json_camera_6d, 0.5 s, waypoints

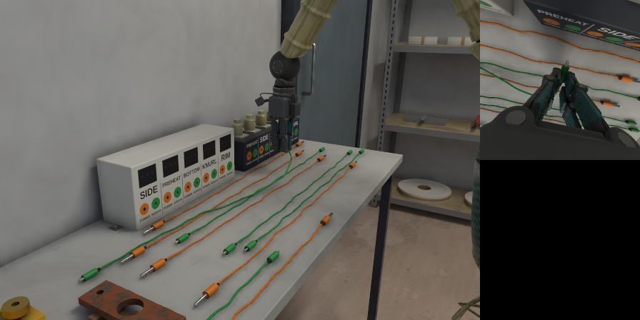R 124 -46 1226, -1 94 33, 59 -26 76, 11. Camera 433, -1 -95 -32
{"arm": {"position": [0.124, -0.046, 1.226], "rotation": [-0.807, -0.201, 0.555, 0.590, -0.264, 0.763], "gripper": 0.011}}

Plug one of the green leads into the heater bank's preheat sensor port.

{"arm": {"position": [0.097, -0.022, 1.253], "rotation": [-0.842, -0.184, 0.506, 0.539, -0.275, 0.796], "gripper": 0.005}}
